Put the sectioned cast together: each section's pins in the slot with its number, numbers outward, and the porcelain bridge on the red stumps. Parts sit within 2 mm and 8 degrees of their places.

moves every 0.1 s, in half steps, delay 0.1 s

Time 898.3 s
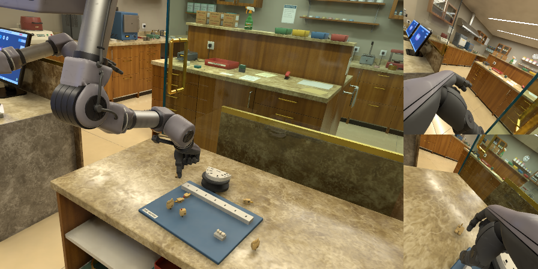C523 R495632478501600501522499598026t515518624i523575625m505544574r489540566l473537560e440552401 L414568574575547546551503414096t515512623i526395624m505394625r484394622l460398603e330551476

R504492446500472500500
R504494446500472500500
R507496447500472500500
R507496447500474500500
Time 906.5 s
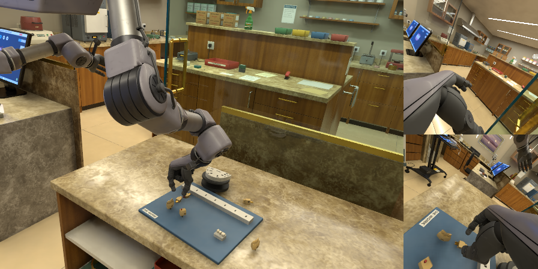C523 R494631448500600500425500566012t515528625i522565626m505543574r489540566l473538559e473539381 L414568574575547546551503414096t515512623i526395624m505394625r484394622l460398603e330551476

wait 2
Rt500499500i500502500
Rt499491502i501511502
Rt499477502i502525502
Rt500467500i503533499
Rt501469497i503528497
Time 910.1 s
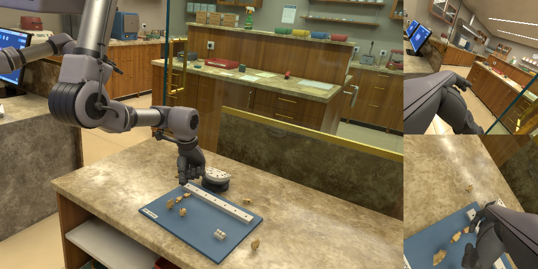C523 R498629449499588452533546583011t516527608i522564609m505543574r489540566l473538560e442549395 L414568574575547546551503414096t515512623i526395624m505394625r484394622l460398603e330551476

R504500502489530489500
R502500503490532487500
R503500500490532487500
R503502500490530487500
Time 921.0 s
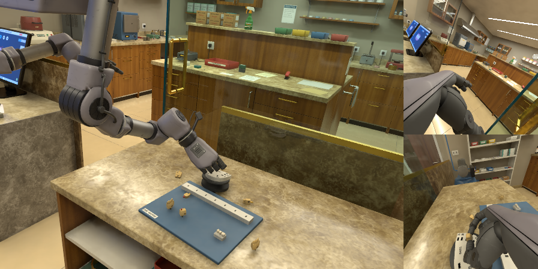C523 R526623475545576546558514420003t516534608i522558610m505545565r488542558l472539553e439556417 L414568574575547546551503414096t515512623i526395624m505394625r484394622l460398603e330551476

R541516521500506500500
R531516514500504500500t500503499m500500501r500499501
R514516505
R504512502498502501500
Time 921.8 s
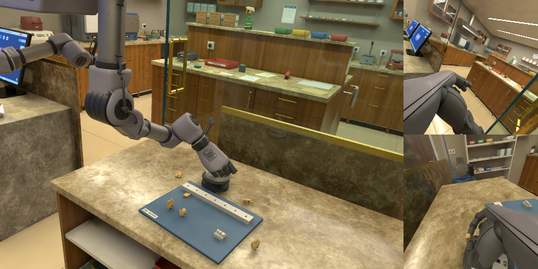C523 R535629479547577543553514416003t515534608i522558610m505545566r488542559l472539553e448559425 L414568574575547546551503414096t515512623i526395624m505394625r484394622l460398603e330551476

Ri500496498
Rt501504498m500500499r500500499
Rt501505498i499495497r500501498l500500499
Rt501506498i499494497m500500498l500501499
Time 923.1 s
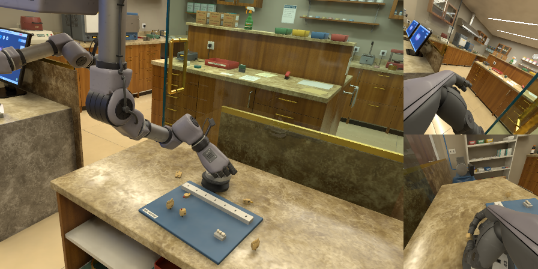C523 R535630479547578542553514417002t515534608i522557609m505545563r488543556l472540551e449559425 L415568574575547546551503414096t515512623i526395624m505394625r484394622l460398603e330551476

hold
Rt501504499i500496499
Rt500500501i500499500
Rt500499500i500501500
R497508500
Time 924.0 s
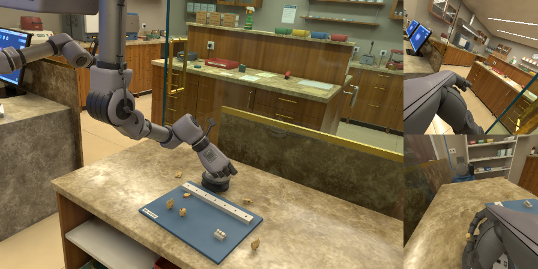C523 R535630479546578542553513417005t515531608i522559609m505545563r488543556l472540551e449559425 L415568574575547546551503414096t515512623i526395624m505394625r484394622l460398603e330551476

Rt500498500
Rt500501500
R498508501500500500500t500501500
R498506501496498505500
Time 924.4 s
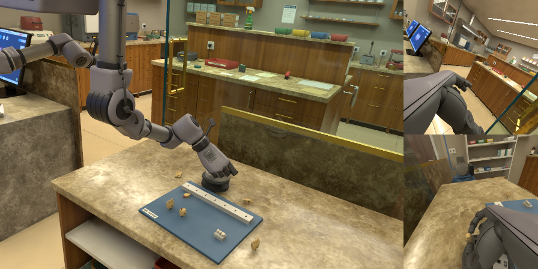C523 R535630479546578542553513416009t515530608i522562609m505545563r488543556l472540551e449559425 L415568574575547546551503414096t515512623i526395624m505394625r484394622l460398603e330551476

R498504501490494510500
R500502500485492517500
R501498502482492519500
R504496505482492519500i500501500m500499504r500499504l500499503
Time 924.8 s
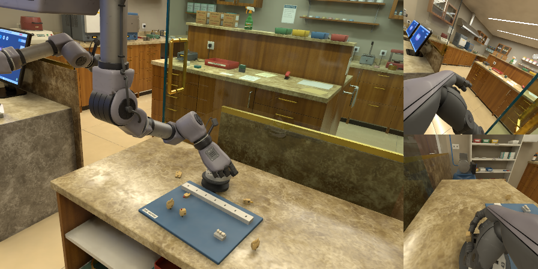C523 R534631478536586537556512418008t515530608i522562609m505545563r488543556l472540551e450559427 L414568574575547546551503414096t515512623i526395624m505394625r484394622l460398603e330551476

R501498504485494517500m500500506r500498506l501498505
R500500500492496509500m500500506r500497507l501498506
Rm500500506r500499505l500498505
R499500498m500499505r500500504
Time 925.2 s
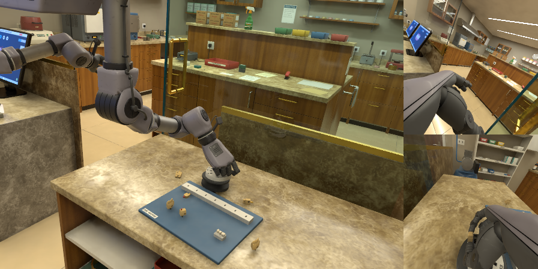C523 R534631479527591530558510419008t515530608i522563609m505544569r489540562l473538557e453559429 L415567574575547546551503414096t515512623i526395624m505394625r484394622l460398603e330551476

Rr500500503l500500502
Rt500503500i499497500m500500502
Rt500505500i499495500l500500501
hold
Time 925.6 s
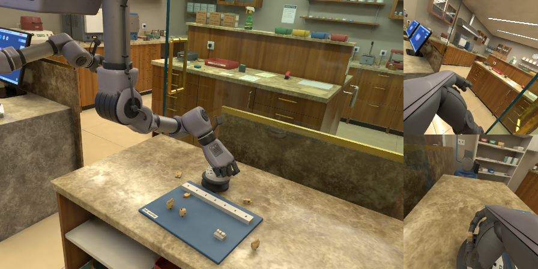C523 R534631479527591530558510419006t515531608i522561609m505543574r489540566l473538559e453559429 L414568574575547546551503414096t515512623i526395624m505394625r484394622l460398603e330551476

Ri499496500
Rt501500500i500498499
Rt501506496i499492495m500500498r500500498l500500498
Rt502513493i499487491m500500497r500500497
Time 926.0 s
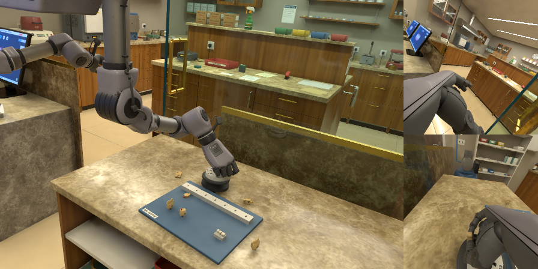C523 R534631479527591530558510419003t515533608i522559610m505544574r489540566l473538560e453559429 L415568574575547546551503414096t515512623i526395624m505394625r484394622l460398603e330551476

Rt502515492i499486491m500500497l500500497
Rt503515493i499485491m500500497r500500497
Rm500500497r500500497l500500498
Rm500500497l500500498
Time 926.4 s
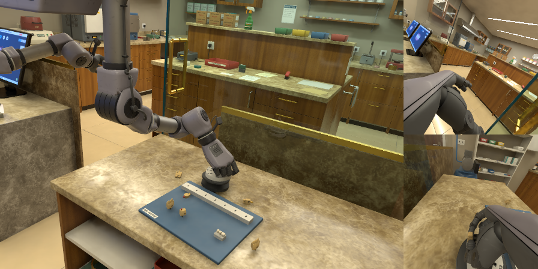C523 R534631479527591530558510419001t515535607i522558609m505544570r489540562l473538556e453559429 L414568574575547546551503414096t515512623i526395624m505394625r484394622l460398603e330551476

Rm500500497r500500497l500500498
hold
R500502500m500500497r500501497l500501498
R500504500500502500500
R499508498500504500500m500500497r500501498l500501498
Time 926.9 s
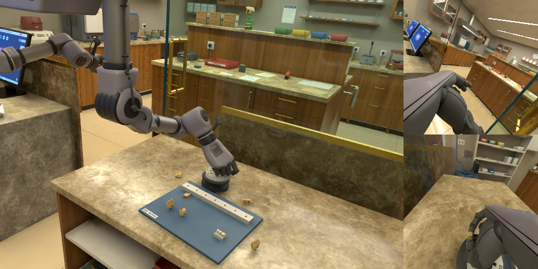C523 R534631479527591530558510419001t515535607i522558609m505544566r489540559l473538554e453559429 L415568574575547546551503414096t515512623i526395624m505394625r484394622l460398603e330551476

R496512498
R495516496
R494518495m500501499r500501499l500501499
R491518495
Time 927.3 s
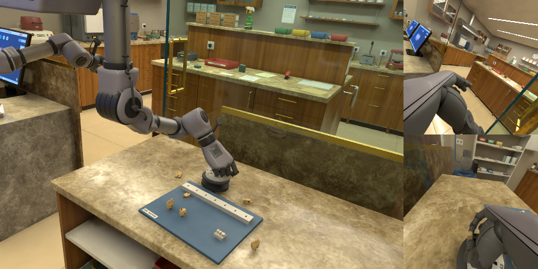C523 R534632478528591530557510418001t516535607i522558609m505544563r488541557l473539552e453559430 L415568574575547546551503414096t515512623i526395624m505394625r484394622l460398603e330551476

R491516495
R490518493
hold
hold
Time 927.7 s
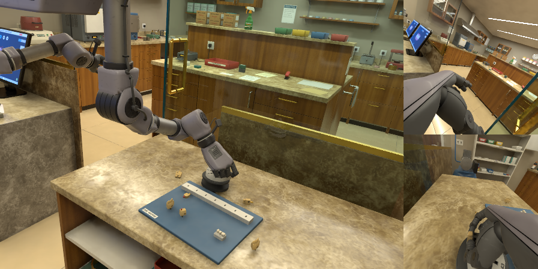C523 R534633478528591530557510418002t516535607i522558609m505545563r488542556l472540551e453559430 L415568574575547546551503414096t515512623i526395624m505394625r484394622l460398603e330551476

R492514496
R493510498
R494504499
R498500501
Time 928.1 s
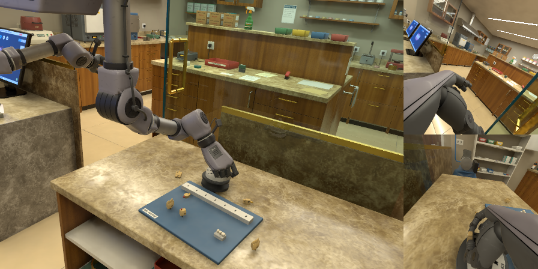C523 R534633478528591530557510418002t515535607i522558609m505545563r488542556l472540551e453559430 L415568574575547546551503414096t515512623i526395624m505394625r484394622l460398603e330551476

R501498502
R501496502
hold
hold
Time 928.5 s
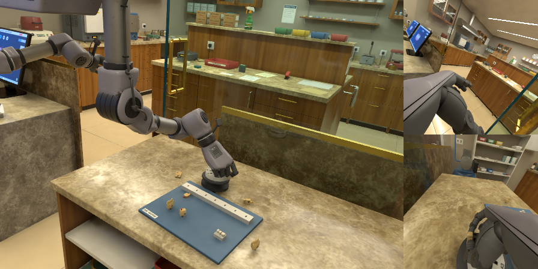C523 R534632478527591530556510418002t515535608i522558609m505545563r488542556l472540551e453559430 L414568574575547546551503414096t515512623i526395624m505394625r484394622l460398603e330551476

R503496500
hold
Rt503514493r500501500l500501499
hold
Rt503513493i499486491
Rt503513494
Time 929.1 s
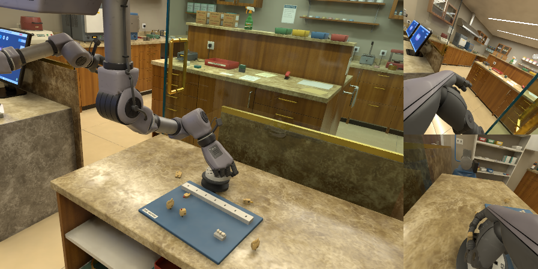C523 R534632479527591530556510418002t515535608i522558610m505545563r488543556l472541551e453559430 L414567574575547546551503414096t515512623i526395624m505394625r484394622l460398603e330551476

Rt501507497i499493496
Rt501500500i500499500
R501498502t500499500i500501500
hold
Rt500499500i500501500
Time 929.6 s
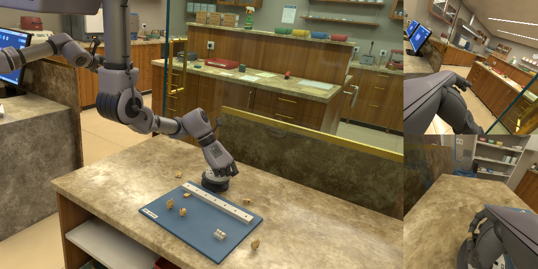C523 R534632479528591530556510418003t514533608i522558610m505545563r488543556l472541550e453559430 L414567574575547546551503414096t515512623i526395624m505394625r484394622l460398603e330551476

Ri500501500
Rt501495500i501506500m500500501l500500501
Rt501494500m500499505r500498504l500499504
Rt501496500m500500506r500497506l501497505
Rm500500506r500498507l501498506
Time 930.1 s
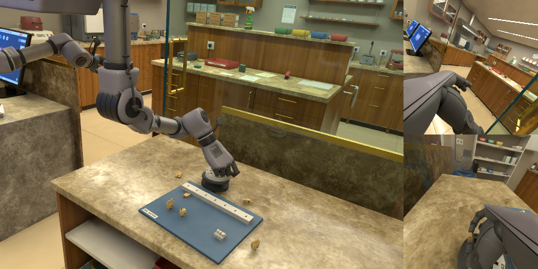C523 R534632479527591530556510418011t515528608i522564610m505544566r488542558l472540553e453559430 L414568574575547546551503414096t515512623i526395624m505394625r484394622l460398603e330551476

Rm500500506r500499506l500498505
Rm500499505r500500504
R500494500l500500502
R499486498m500500502r500500501
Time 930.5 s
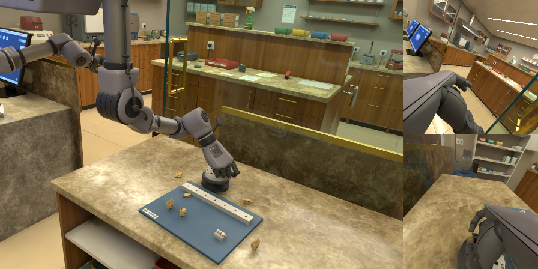C523 R534632479527591530556510418012t515528608i523565610m505544573r489540565l473537559e453559430 L414568574575547546551503414096t515512623i526395624m505394625r484394622l460398603e330551476

R498478497r500500501
R496470495500496500500
R497470492500488500500
R497476492498478501500
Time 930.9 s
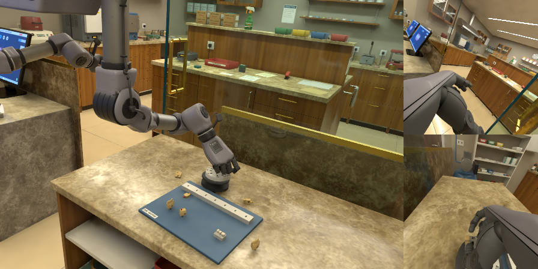C523 R534627478527591531558510419012t515528608i523565610m505544574r489540566l473538559e452559428 L414568574575547546551503414096t515512623i526395624m505394625r484394622l460398603e330551476

R497486490500472503500
R497492492500466503500
R497496490498464501500
R495496491498462501500
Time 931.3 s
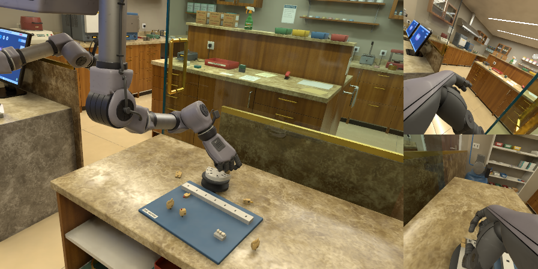C523 R533624476518592535573511433012t515528608i523565610m505544574r489540566l473538559e450558421 L415568574575547546551503414096t515512623i526395624m505394625r484394622l460398603e330551476

R495496494500462500500
R495498494500462500500
R494500492498464501500
R494500492498464501500
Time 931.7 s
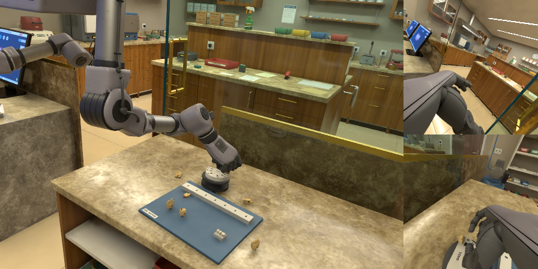C523 R531624475508592537589510455012t515528608i523565610m505544574r489540566l473538559e450557412 L414568574575547546551503414096t515512623i526395624m505394625r484394622l460398603e330551476

R494500492500462500500
R492500493499462498500
R492500493499464498500
R494500495500464497500
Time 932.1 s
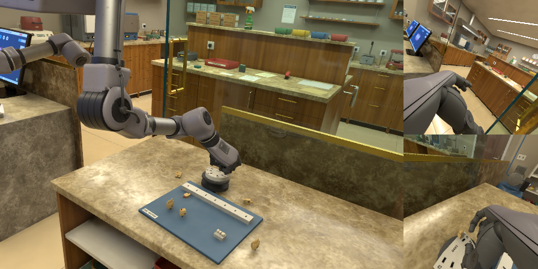C523 R529624474499593537597509480012t515528608i523565610m505544574r489540566l473538559e452554404 L414568574575547546551503414096t515512623i526395624m505394625r484394622l460398603e330551476

R492502493500464497500
R490504493499464496500
R488504494499462496500
R490502493501462494500
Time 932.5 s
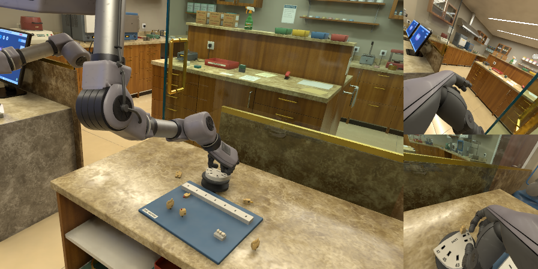C523 R527624472492593535600507506012t515528608i523565610m505544574r489540566l473538559e454552398 L414568574575547546551503414096t515512623i526395624m505394625r484394622l460398603e330551476

R492502493500464493500
R490504493500464493500
R487504493501464492500
R487504493500466490500
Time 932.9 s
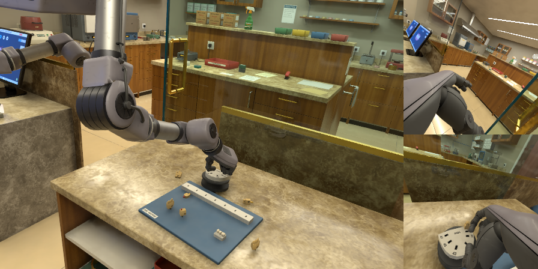C523 R525625471487594532595502532012t515528608i523565610m505544574r489540566l473538559e456549393 L414568574575547546551503414096t515512623i526395624m505394625r484394622l460398603e330551476

R485506491500466490500
R487506493500466490500
R485506491500464487500
R485504491501466484500
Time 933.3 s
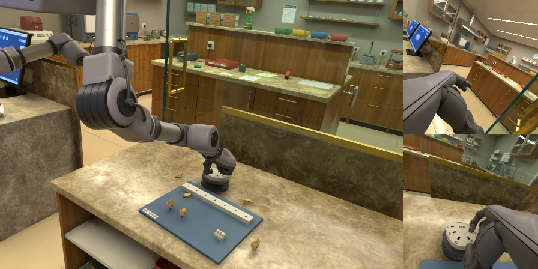C523 R522626469487595529584495554012t515528608i523565610m505544574r489540566l473538559e457547389 L414568574575547546551503414096t515512623i526395624m505394625r484394622l460398603e330551476

R483506491501466484500
R484506489501468484500
R484506489499466483500
R481506489499468483500
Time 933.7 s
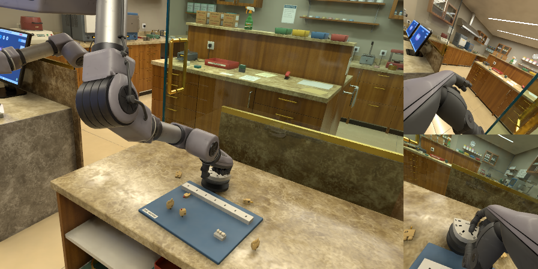C523 R519627467491596527570487570012t515528608i523565610m505544574r489540566l473538559e459545385 L414568574575547546551503414096t515512623i526395624m505394625r484394622l460398603e330551476

R481506489499468483500
R481506489500468480500
R483506488499468478500
R480506487500468480500
